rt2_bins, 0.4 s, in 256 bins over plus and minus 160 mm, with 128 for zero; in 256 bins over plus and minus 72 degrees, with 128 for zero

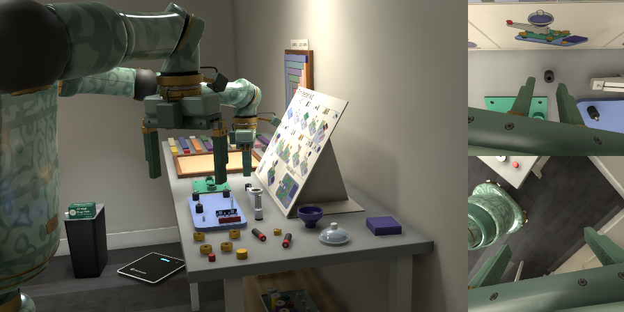R 445 -173 216, 0 0 -100, 89 -46 0, 110. L 545 437 58, 0 0 -100, -10 -99 0, 33. Base. Camera 532 -935 414, -2 97 -22, 100 0 -5

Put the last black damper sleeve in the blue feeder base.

0 128 128 128 128 128 128 0 128 124 116 128 128 128 178 128 128 128
